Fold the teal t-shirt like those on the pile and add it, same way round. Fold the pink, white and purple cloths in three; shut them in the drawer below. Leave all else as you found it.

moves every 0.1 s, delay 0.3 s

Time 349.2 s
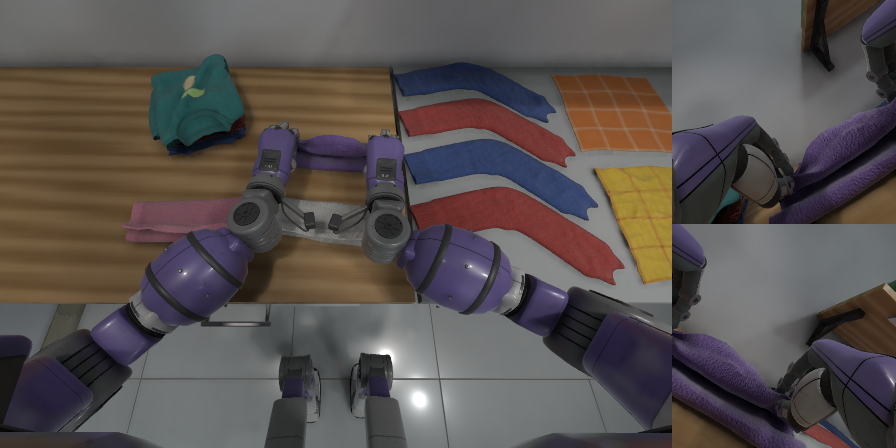C565 R522616340508569572507428569000t515544621i523558625m503557625r487552622e582592250 L479616344508569572492572431000t516457622i521441625m504442624r488446621e421596239 E500566

R500500497t501488502i500503500m501504500r500506500 L500500498t499511502i500498500m500496501r500493500
R500499498t501494501i500502500m500502500r500502500 L500500498m500497501
R499499498t500496500i500504500m500504500r500503500 L499499497t500508501i500495501m500496500r500495500
R499499497t500499500i500502500m500502500 L499499496m500498500
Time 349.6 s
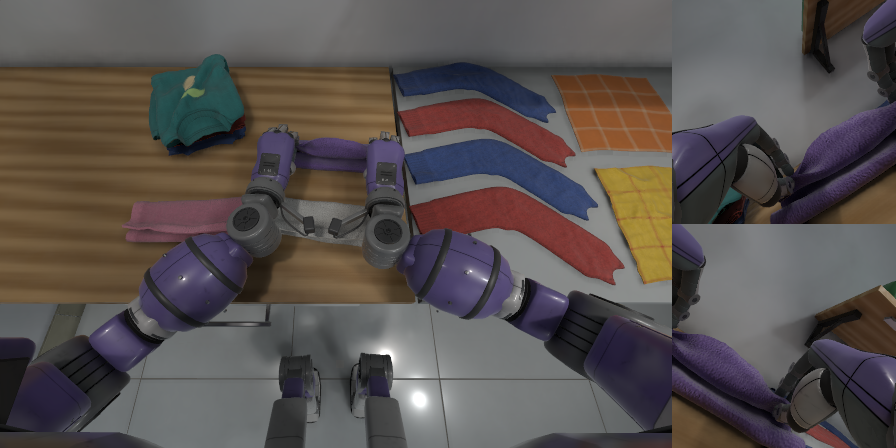C565 R522616338508569572507427568007t515537624i521559626m504559625r487559622e583593249 L479616343508568573492573432001t516458623i521442625m504442625r488444621e421596237 E500566

R499499495i500502500m500502500r500503500 L499499495m500498500r500497500
R500499493499500500500t500499500i500501500m500501500e502499500 L500499494499500500500i500499500m500498500
R500499491i500501500 L499499492t500501500
R499499490498500500500i500501500m500501500r500501500 L499499490498500500500t500501500i500499500
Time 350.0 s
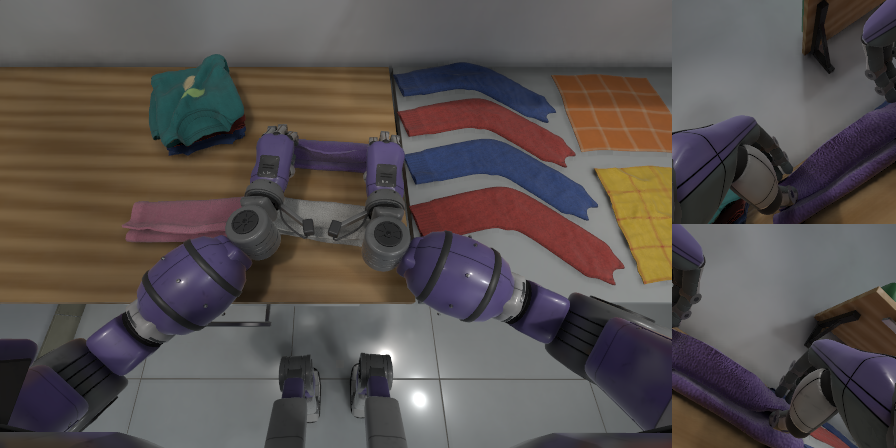C565 R522616337508568572507427568018t515530625i521563626m504563625r487563622e583593249 L479616342508568572492573432017t515469624i521437625m504437625r488437621e420596236 E500566

R498499488 L499499488e493497495
R499499488498501500500t500499500i500501500 L499498487498500500500t500501500i500499500r500499500
R499498487 L499498487
R499497488498500501500i500501500m500501500r500501500 L499498488498500500500t500501500m500499500
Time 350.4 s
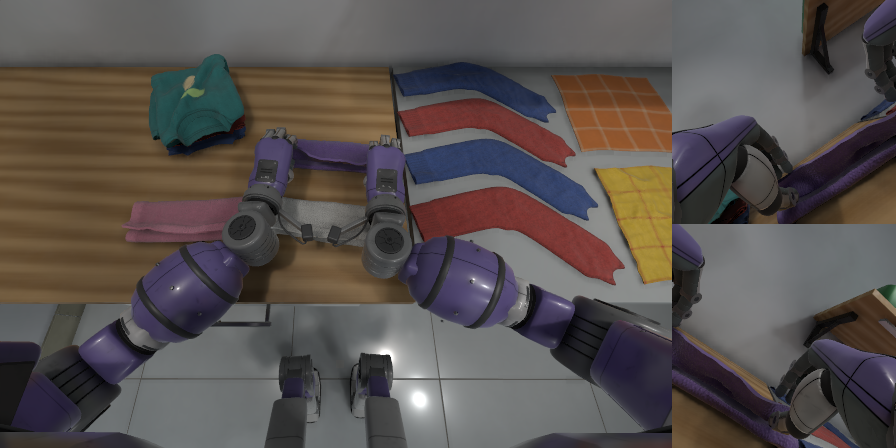C565 R522616334508570571507428569019t515529625i521564626m504564625r487565622e584593248 L478616338508570571492572431020t515470624i521436625m504435625r488435621e419596234 E500566

R499497488497500501500 L499497489497500500500
R499496489495500500500t500498500i500502500m500502500r500502500 L499495489495500500500t500503500i500497500m500497500r500498500
R499493490493500500500i500502500m500502500r500502500 L499493490493500501500
R499490490492500501500t500498500 L499490490492500501500r500498500
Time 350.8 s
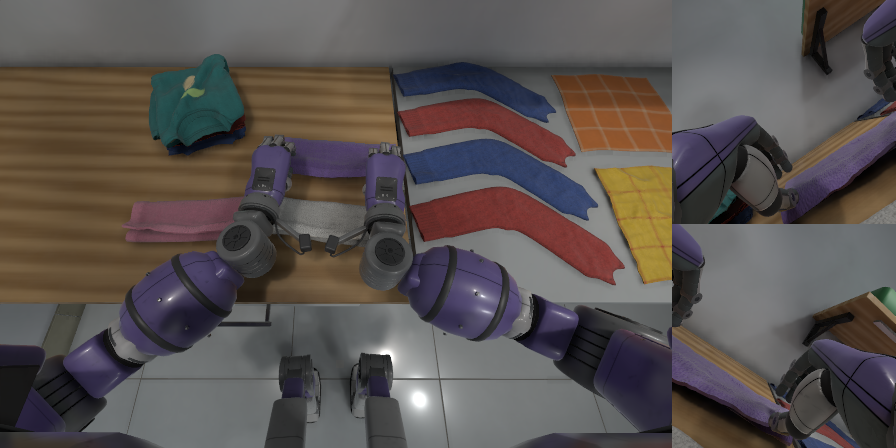C565 R521615328508571570508430571021t515529625i521565626m504565625r487565622e584593245 L478615333508571570492570429021t515471624i521435625m504435625r487434621e416595231 E500566

R499488490491500501500t500497500i500503500m500503500r500503500e503497504 L499488491492500501500t500503500i500497500m500497500r500497500
R499487491492500501500t500498500i500502500m500502500r500502500 L500487491492500501500r500497500
R499486492493500501500t500496500i500504500m500504500r500504500 L500486492492500501500t500504500i500496500m500496500r500496500
R499487493493500501500t500498500i500502500m500502500r500501500 L499487492493500501500t500502500i500498500m500498500
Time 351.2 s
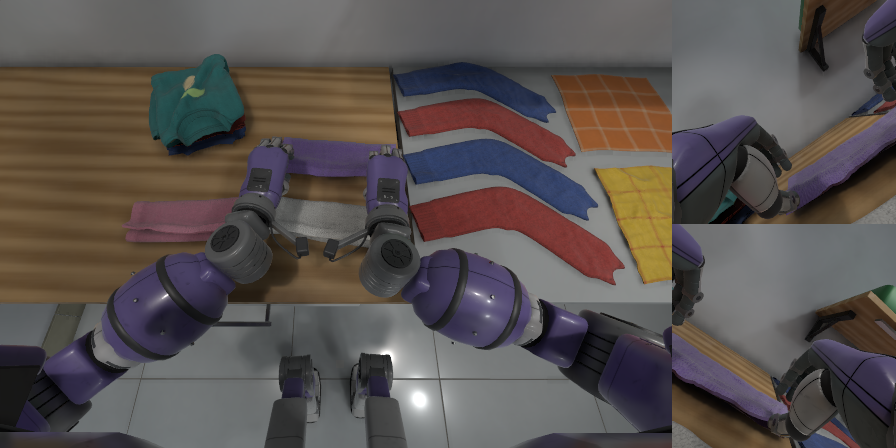C565 R521612324507577563509437577025t515527625i521567626m504567625r487568622e585593244 L478612328507577563492563423026t515474624i521432626m504432625r487433621e413593231 E500566

R499487494494500500500t500495500i500505500m500505500r500505500 L499488493494500501500t500504500i500496500m500496500r500496500
R499489495495500500500 L499490494495500501500
R500493497497500500500 L500493497497500500500
hold
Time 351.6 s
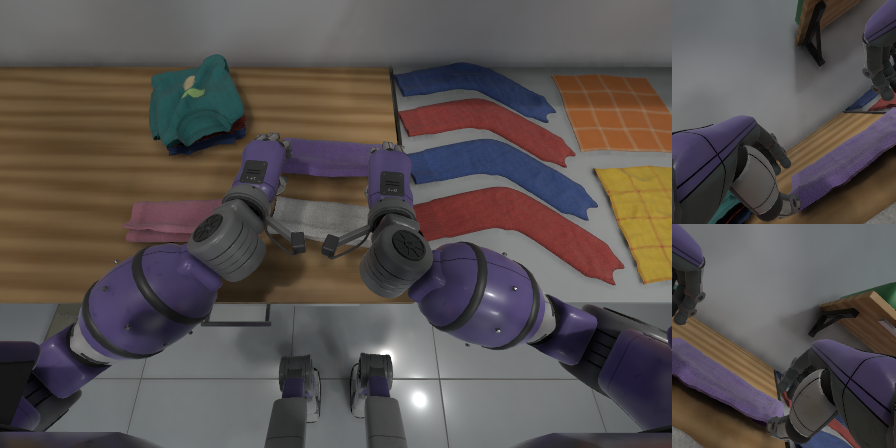C565 R520607320505584554509446584032t515523625i521571626m504571625r487571622e585592245 L477607324506584554491554417034t515477624i521429626m504429625r487428621e410591235 E500566

hold
hold
B498500500
B492501500
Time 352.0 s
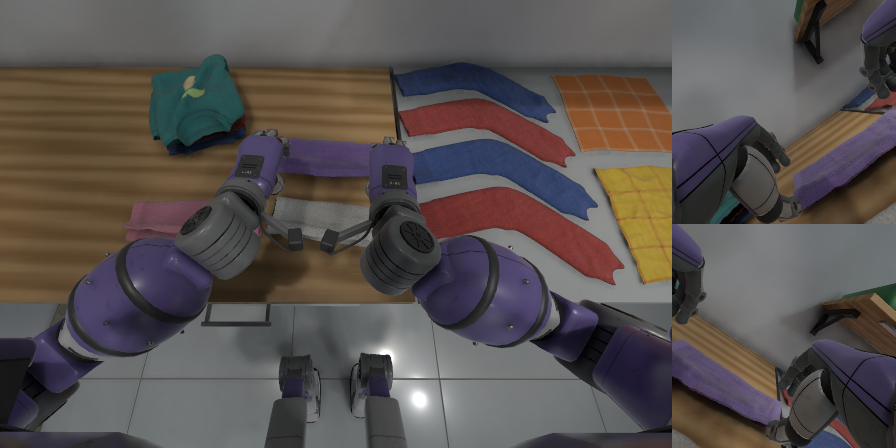C565 R520604318505587550509450586040t515520625i521574626m504574625r487575622e585593246 L477604323506586550491550414039t514480624i521426626m504426625r487425622e410590236 E500566

R500500499 B483502500
L499499498500500500500 B473503500
B464503499
B457504499
B449505499
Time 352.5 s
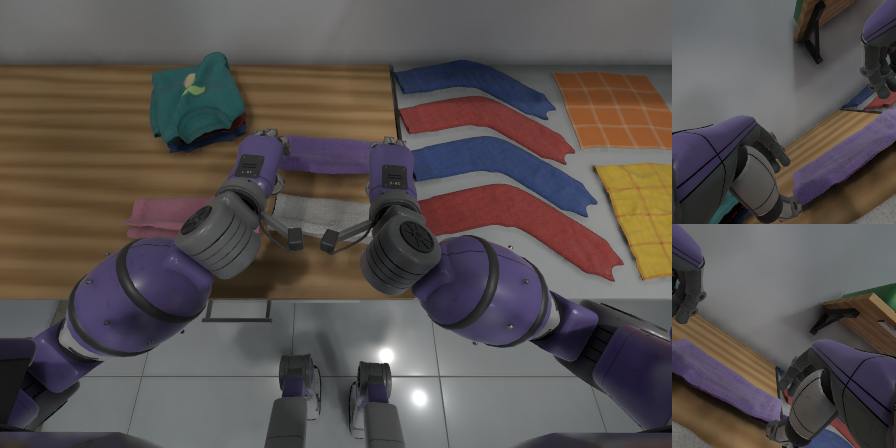C566 R520604318505587550509450586040t515520625i521574626m504574625r487575622e584592246 L477605322506587550491550414039t514480624i521426626m504426625r487425622e410590236 E500566

B442505500
B437506500
B433506499
B430507499
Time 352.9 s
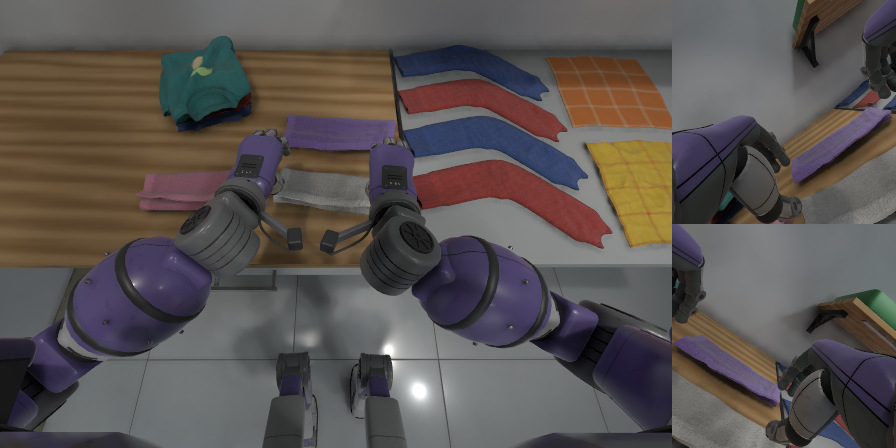C566 R520604318505587550509450586040t515520625i521574626m504574625r487575622e584592246 L477604322506587550490550414039t514480624i521426626m504426625r487425622e409590236 E500566

B428507499
B427507499
B428507499
B431506499
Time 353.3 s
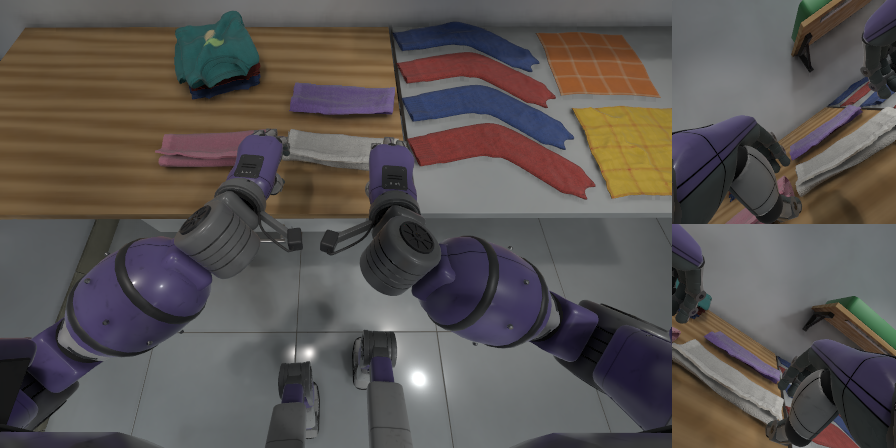C566 R520604318505587550509450586040t515520625i521574626m504574625r487575622e585592246 L477604322506587550491550414039t514480624i521426626m504426625r487425622e410590236 E500566

B433506499
B436506499
B443505500
B449505500
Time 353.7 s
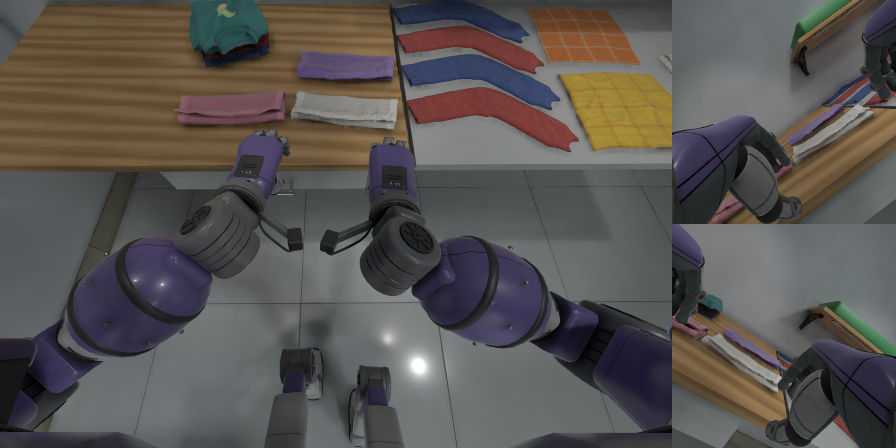C565 R520604318505586550509450586040t515520625i521574626m504574625r487575622e585593247 L477604323506586550491550414039t514480624i521426626m504426625r487425622e410590237 E500566

B455504500
B464503499
B473503499
L501501502 B482502500
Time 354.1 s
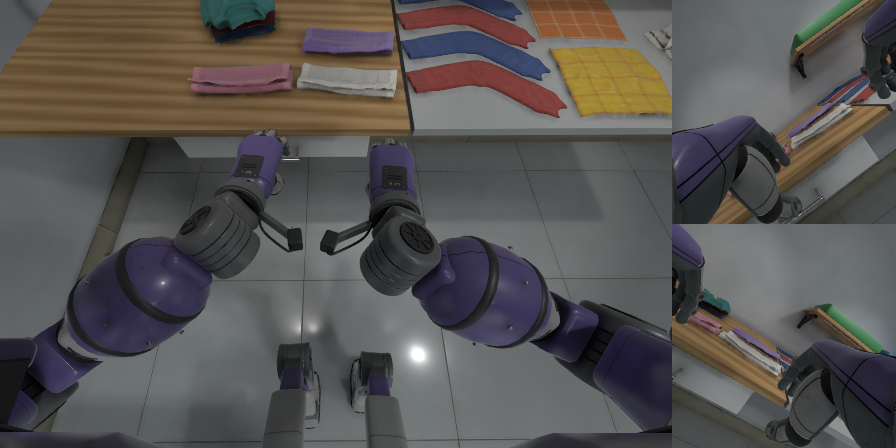C565 R520604318505586550509450586040t515520625i521574626m504574625r487575622e585593246 L477604323506586550491550414039t514480624i521426626m504426625r487425622e410590236 E500566

B490501500
hold
hold
hold
